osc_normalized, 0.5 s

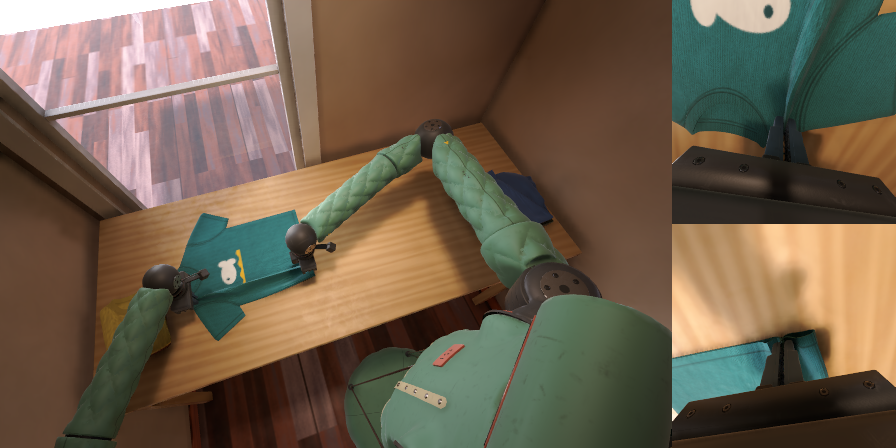R 610 -47 20, 1 -1 -100, -88 47 -1, 4. L 788 291 18, 1 0 -100, -88 47 -1, 4. Base. Camera 284 154 1001, 33 -34 -88, -72 -69 0

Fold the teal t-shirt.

[0.036, -0.033, 0.193, -0.034, -0.082, 0.006, 1.00, 0.042, -0.013, 0.195, -0.045, -0.080, 0.000, 0.89, 0.000, 0.000, 0.000]
